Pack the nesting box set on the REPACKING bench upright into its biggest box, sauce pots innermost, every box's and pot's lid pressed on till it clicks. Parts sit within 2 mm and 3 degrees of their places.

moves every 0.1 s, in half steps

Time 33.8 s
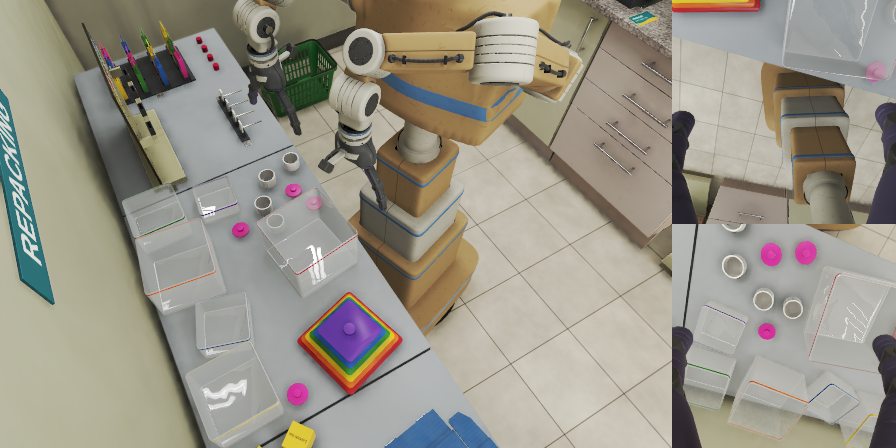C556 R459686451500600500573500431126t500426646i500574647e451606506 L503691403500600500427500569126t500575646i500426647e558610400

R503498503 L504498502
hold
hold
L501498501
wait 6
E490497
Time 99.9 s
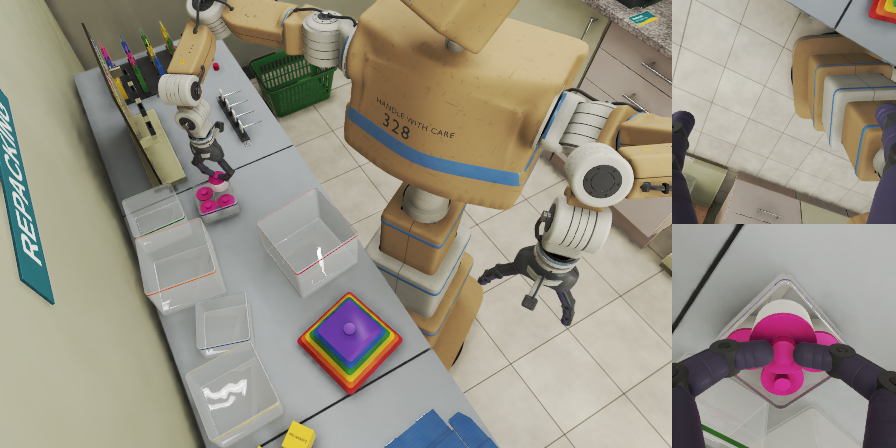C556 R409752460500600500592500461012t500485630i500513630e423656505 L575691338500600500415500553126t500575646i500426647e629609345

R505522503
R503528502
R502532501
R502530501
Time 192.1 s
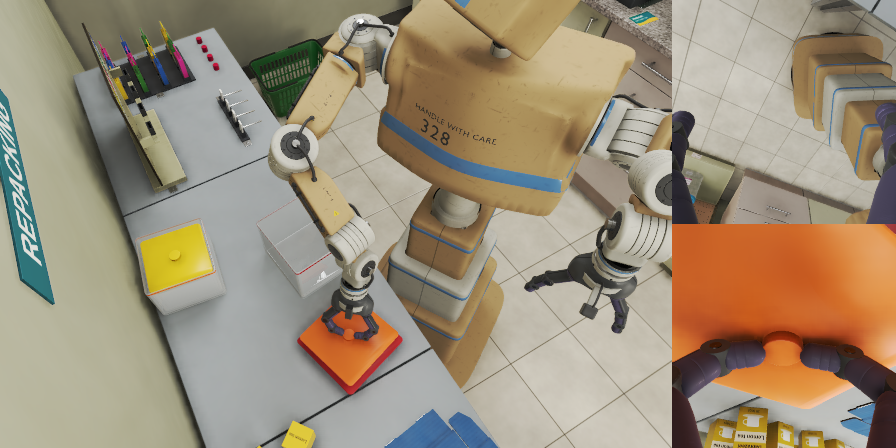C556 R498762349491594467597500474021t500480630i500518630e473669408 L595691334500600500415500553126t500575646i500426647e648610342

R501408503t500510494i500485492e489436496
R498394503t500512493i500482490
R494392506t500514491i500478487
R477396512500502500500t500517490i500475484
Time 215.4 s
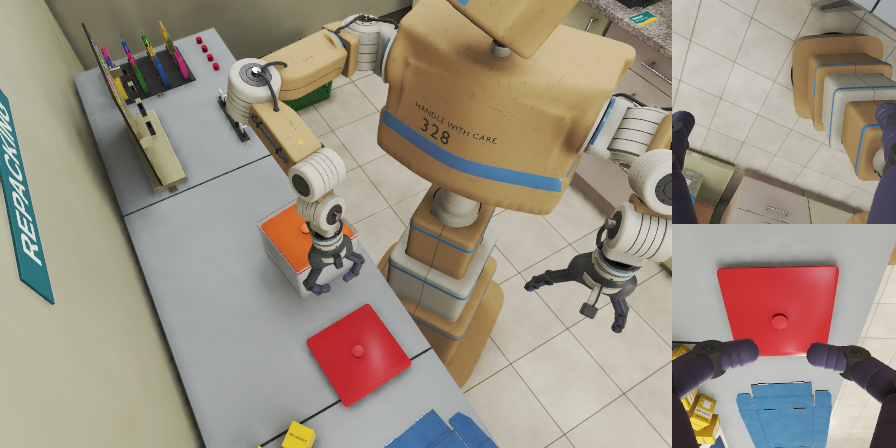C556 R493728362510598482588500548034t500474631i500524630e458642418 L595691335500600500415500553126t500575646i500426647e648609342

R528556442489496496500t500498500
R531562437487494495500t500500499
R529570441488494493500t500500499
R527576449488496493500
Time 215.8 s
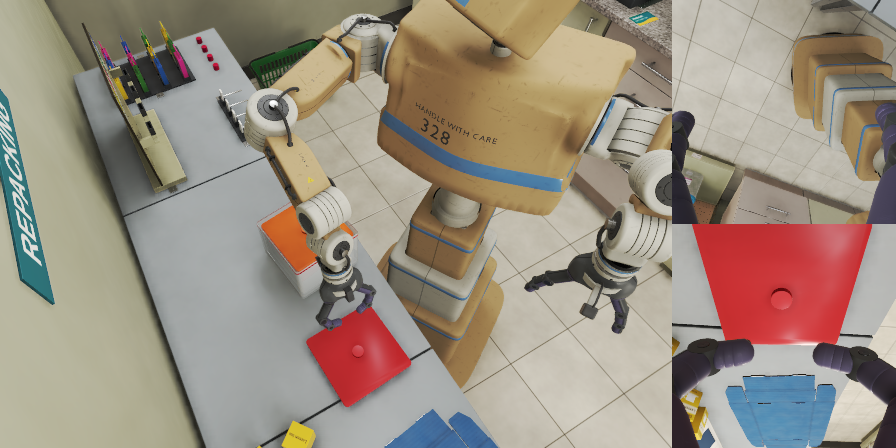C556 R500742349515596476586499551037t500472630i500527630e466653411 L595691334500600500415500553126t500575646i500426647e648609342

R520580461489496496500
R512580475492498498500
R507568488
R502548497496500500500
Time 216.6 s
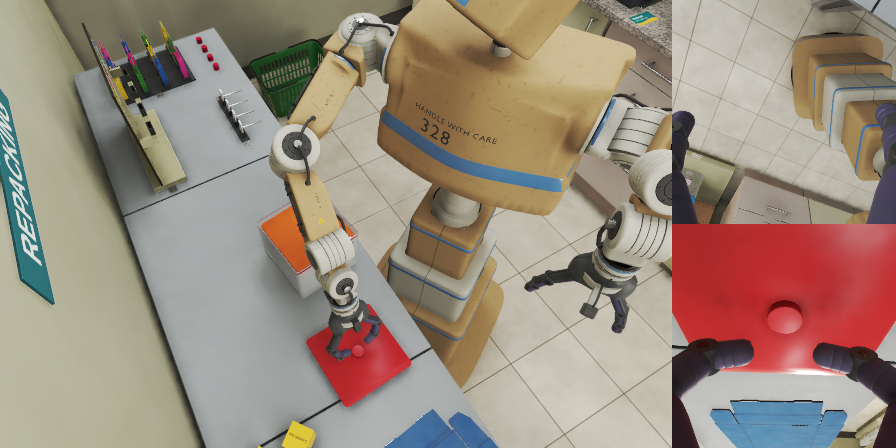C556 R504763342518594471585500553038t500472630i500527630e474669407 L595691335500600500415500553126t500575646i500426647e648609342

R498508503
R500518504
R501524503
R500526504
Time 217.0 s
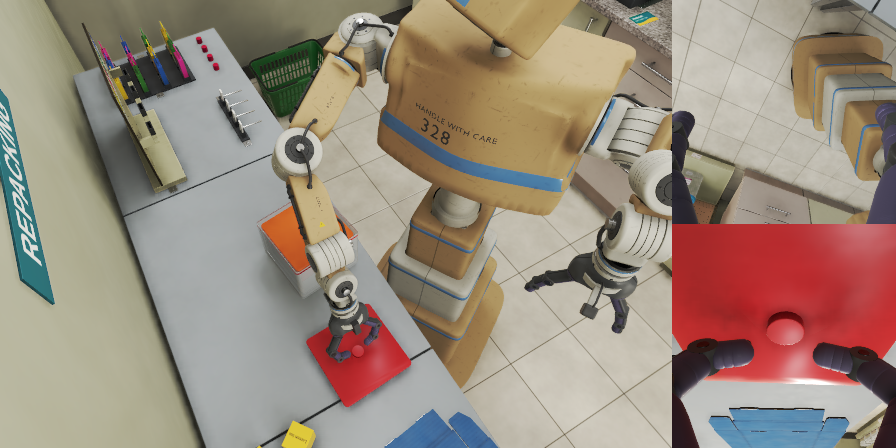C556 R503767342518594471585500553038t500472630i500527630e475672407 L595691334500600500415500553126t500575646i500426647e648609342

R500522504500500500500
R501516503
hold
hold
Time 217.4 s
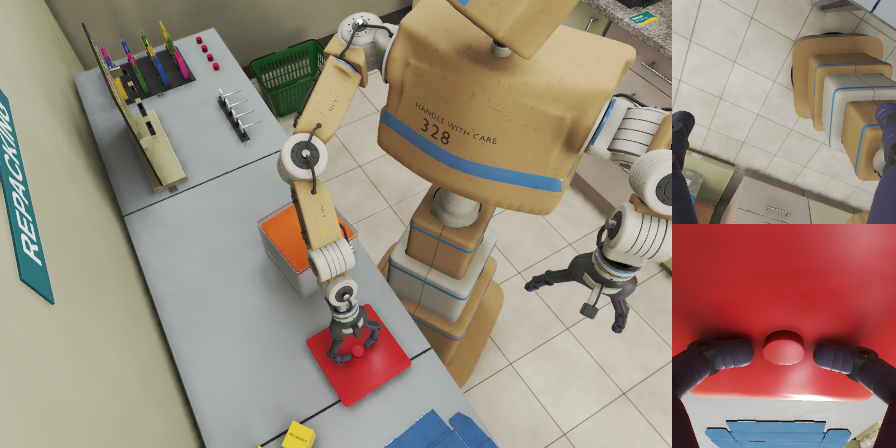C556 R504771342518594471585500553037t500472630i500527630e477675407 L595691335500600500415500553126t500575646i500426647e648609342

hold
R500500504t500505500i500496500
hold
hold
Ri500496501
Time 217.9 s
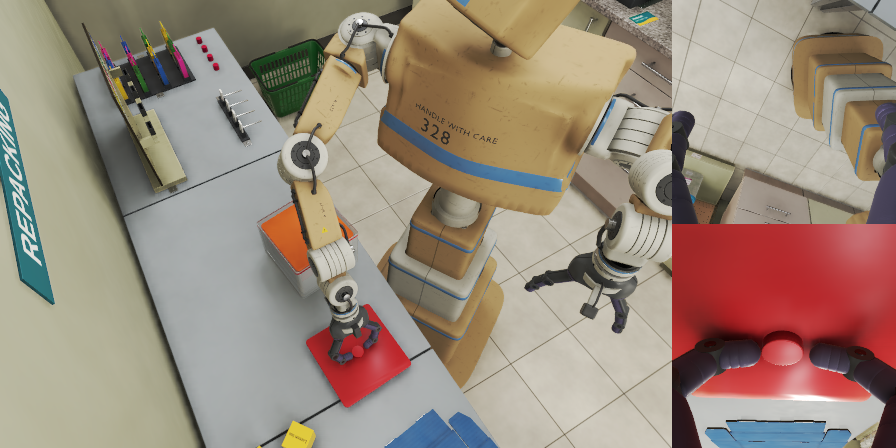C556 R504771342518594471585500553030t500477630i500524630e477675407 L595691335500600500415500553126t500575646i500426647e648609342

Rt500502501i500496501
Rt500497501i500496501
Rt500497500i500496500
Ri500495500
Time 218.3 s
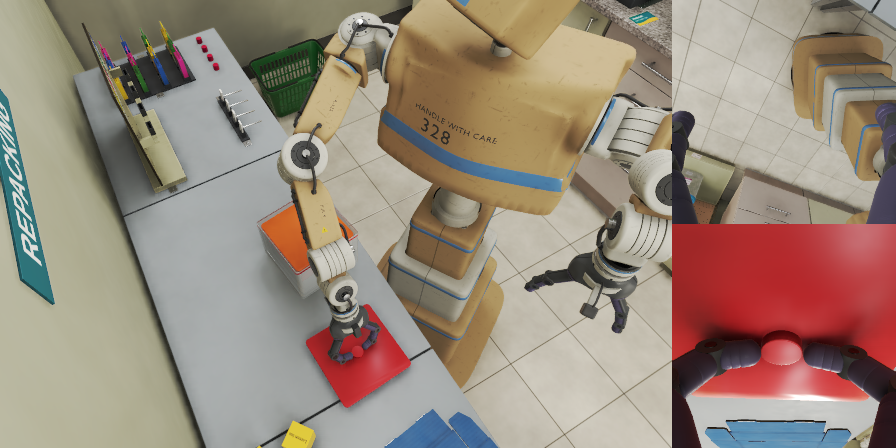C556 R504771342518594471585500553027t500476630i500520630e477675407 L595691335500600500415500553126t500575646i500426647e648609342

Ri500496500
Ri500496501
Ri500496501
Ri500499501
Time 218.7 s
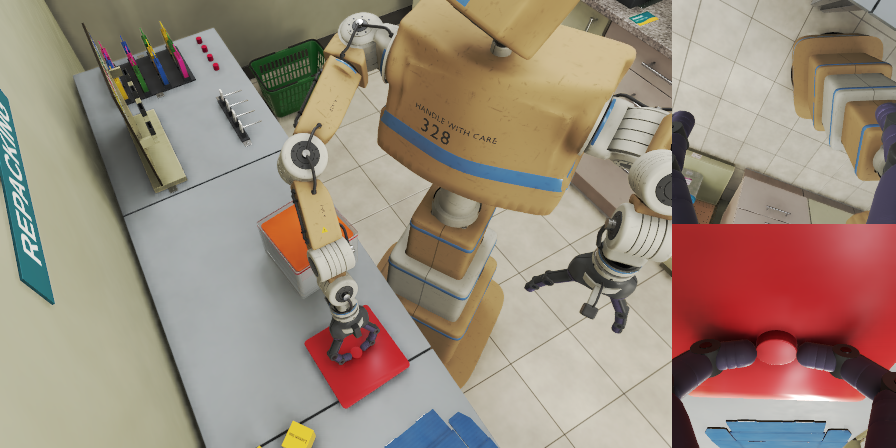C556 R504771341518594471585500553025t500474630i500515630e477675407 L595691335500600500415500553126t500575646i500426647e648609342

Rt500511496i500488493
Rt500520491i500477484
Rt500525485i500469474
Rt500524486
Rt500525485i500467473
hold
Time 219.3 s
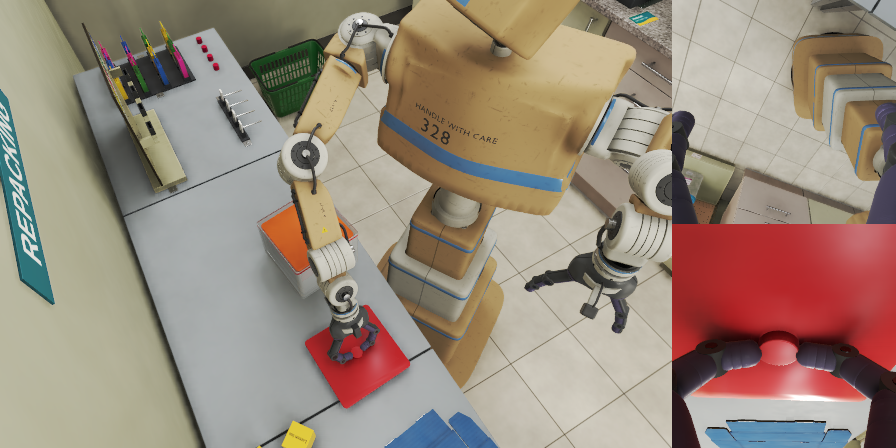C556 R504771341518594471585500553021t500478630i500516630e477675407 L595691335500600500415500553126t500575646i500426647e648609342

R499492506
R499478506
R499450502t500523485i500467473
R499424502t500519488i500471478e481446496
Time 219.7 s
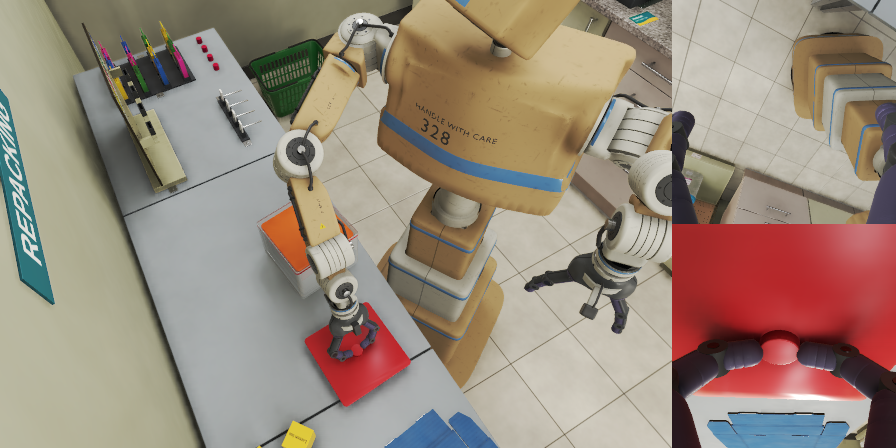C556 R503766342518594471585500553021t500478630i500516631e475671407 L595691334500600500415500553126t500575646i500426647e648609342

R499408506t500516491i500475483
R497398510t500515491i500476484
R493400521t500518490i500473481
R483406541501498498500t500520488i500471477
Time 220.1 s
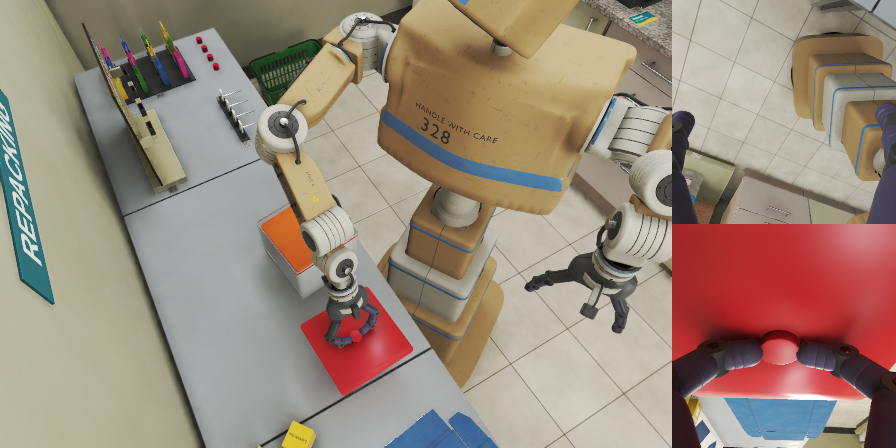C556 R503745343518594470585501553021t500478630i500516631e467657409 L595691334500600500415500553126t500575646i500426647e648609342

R473422563t500522486i500468474
R466448580503496499500t500524484i500466471
R461464593e436468567
R459476596500496500500
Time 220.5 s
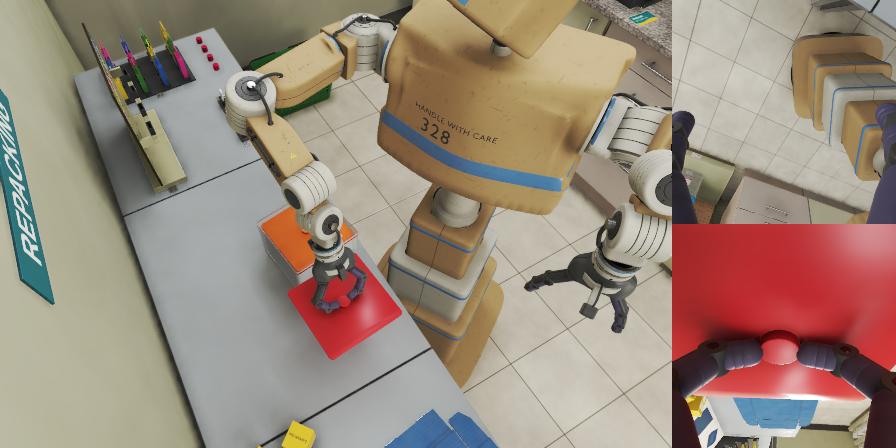C556 R496733359519594471584500555021t500478630i500516631e454648422 L595691335500600500415500552126t500575646i500426647e648609342

R458480598500496500500
R458480598503496499500
R458484598503496499500
R458484598501496498500
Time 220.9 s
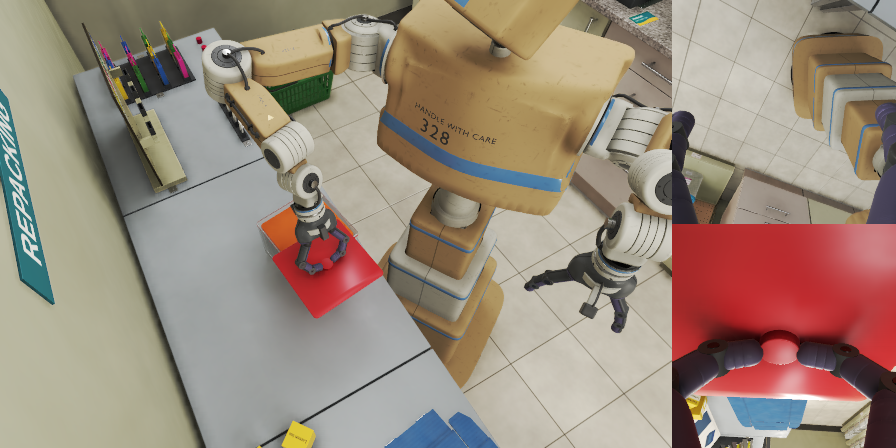C556 R487729380519594471582501557021t500478630i500516631e442645441 L595691335500600500415500552126t500575646i500426647e649610342

R457484600501496498500
R459482596502496501500e476496603
R463490589502496501500e487496596
R467506578
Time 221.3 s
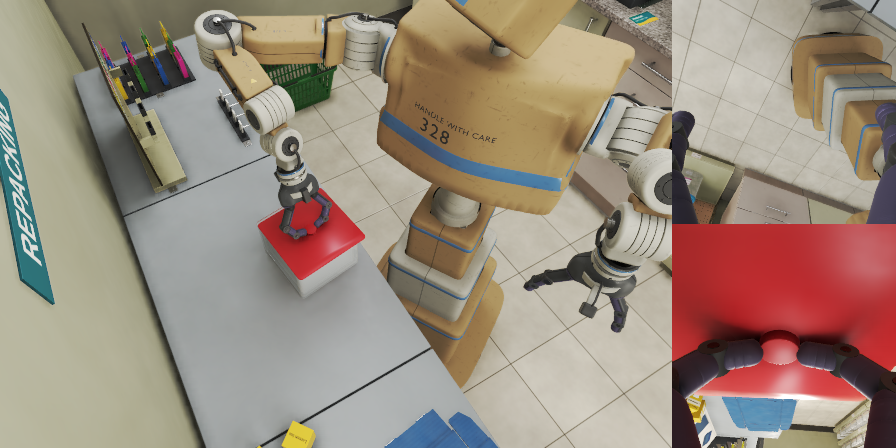C556 R477726400520594471581501559021t500478630i500516631e436645464 L595691335500600500415500553126t500575646i500426647e648609342

R477520556501498498500
R489528528
R497524510502498501500t500523485i500467473
R501512503t500520488i500471478
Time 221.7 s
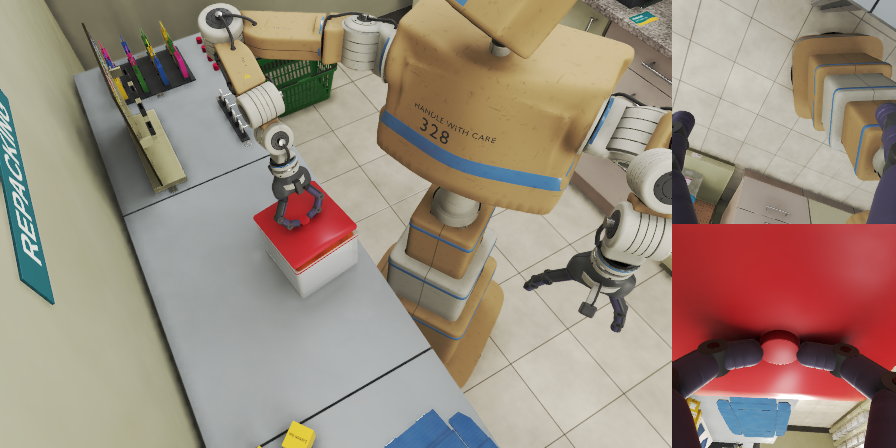C556 R474731408521594472580500560021t500478630i500516631e436649473 L595691335500600500415500552126t500575646i500426647e648610342

Rt500516490i500475483
R503496502t500512493i500480488
Ri500481488
R506498501499502502500t500512494
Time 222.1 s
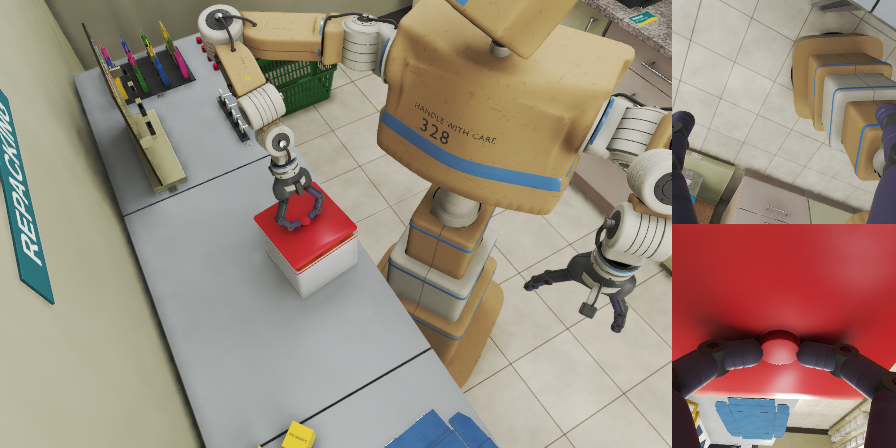C556 R474732408521594472580500560021t500478630i500516631e436649473 L595691335500600500415500553126t500575646i500426647e648610342

R513502498496502502500
R513508498
R507516499
R503518502
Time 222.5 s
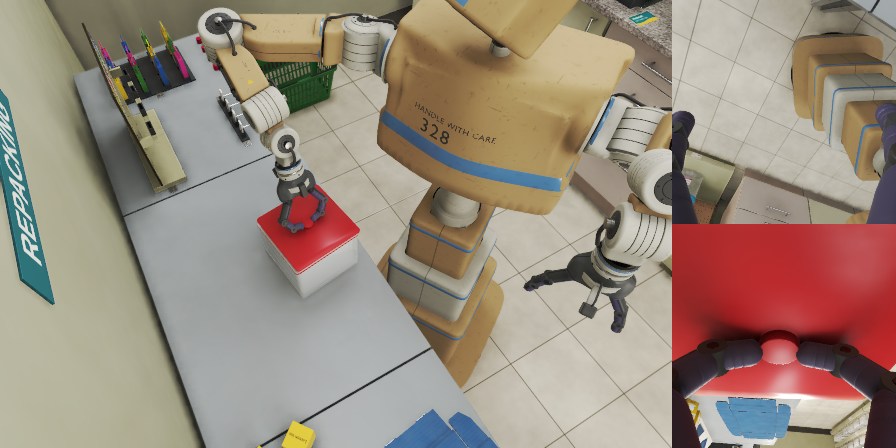C556 R476734408520594471580502559021t500478630i500516631e436650472 L595691335500600500415500553126t500575646i500426647e648610342

R502516501499500502500
R502514501
R503516502
R503522502t500515493i500478487
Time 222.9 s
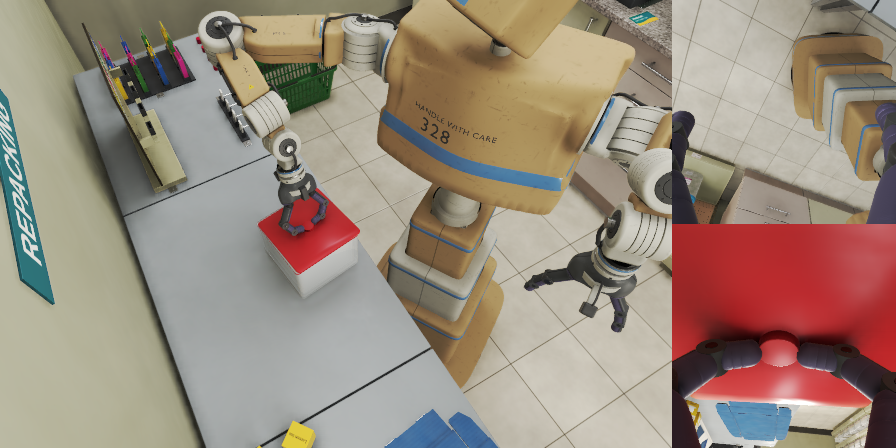C556 R476737407519593470580503559022t500477629i500516629e436652471 L595691335500600500415500553126t500575646i500426647e648609342

R502526501t500518492i500476486
R502528501t500520491i500473484
Rt500522489i500470481
Rt500523488i500467479
Rt500524487i500466477
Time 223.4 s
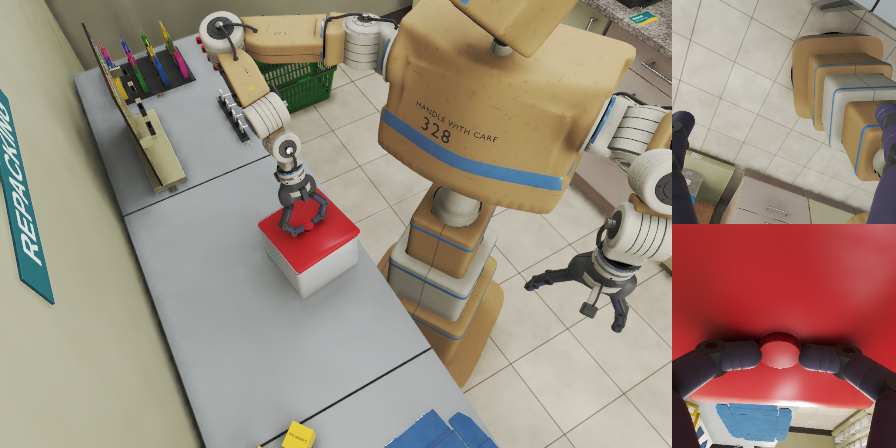C556 R476737407519594470580503559023t500478628i500517628e436652471 L595691335500600500415500553126t500575646i500426647e648610342

hold
R502520504
R502510504
R502498504
R501484505
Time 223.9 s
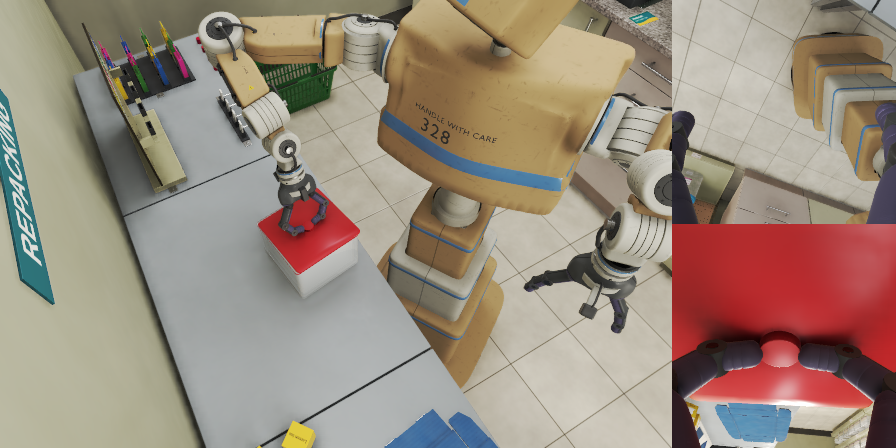C556 R476737407519594471580502560022t500478629i500517629e436652471 L595691334500600500415500552126t500575646i500426647e648610342

R500478509t500524485i500466474
R496478511t500523485i500467474
R496484511t500519488i500471478
R499492506t500516491i500475483
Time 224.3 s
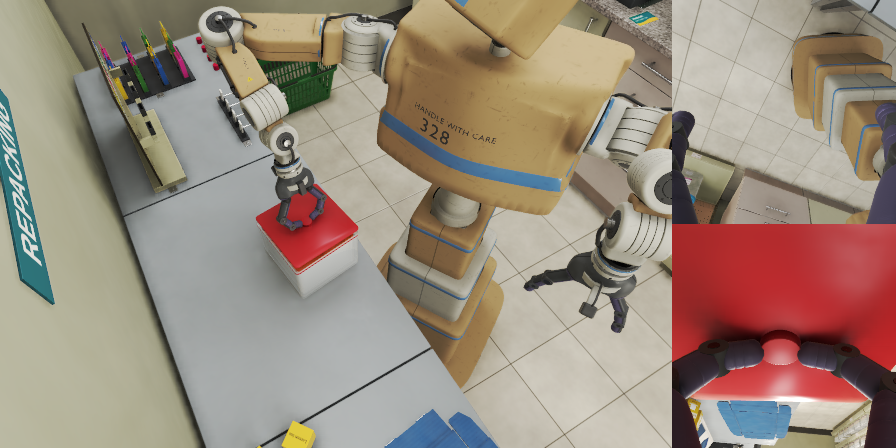C556 R475733409519594470580503559021t500479630i500516631e436650474 L595691335500600500415500552126t500575646i500426647e648609342

Rt500512493i500480487
Rt500512494i500481488
hold
hold
